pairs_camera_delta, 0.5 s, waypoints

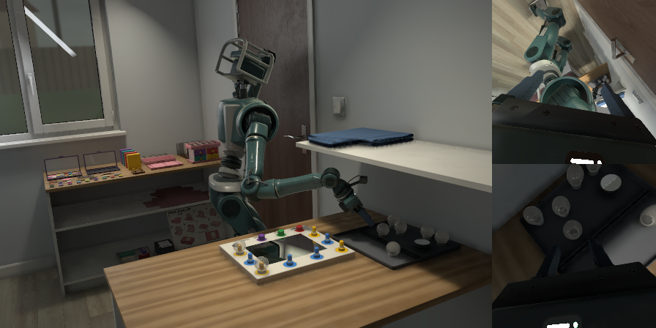R 443 201 1559, 68 73 10, -7 20 -98, 54. L 9 -311 2399, 27 89 -36, 86 -39 -32, 110. Base. Camera 618, -6 -98 -21

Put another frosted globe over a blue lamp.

R: position x=+51 y=+34 z=+2 rotation rx=+0.0 ry=-0.1 rz=+0.0 | base forward=+0 left=+0 turn_left=+0.0
